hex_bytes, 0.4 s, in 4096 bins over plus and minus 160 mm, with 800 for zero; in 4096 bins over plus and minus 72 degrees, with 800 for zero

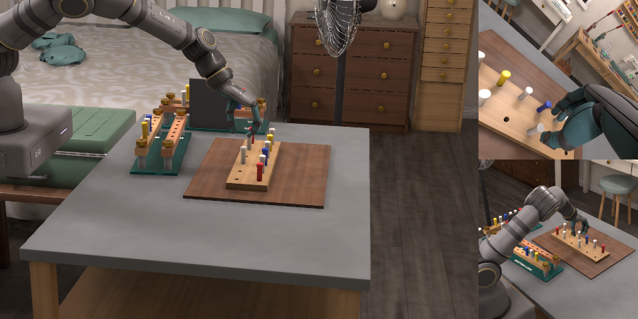R 19 558 1731, -1 100 0, 93 1 -36, 28, tips 13 19 105, 18 59 105, 3 60 105. Base. Camera 662, 1 34 94, 100 -2 0

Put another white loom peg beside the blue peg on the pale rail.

80080D88D8047FD7EEA80800800800800800800800800800800800800
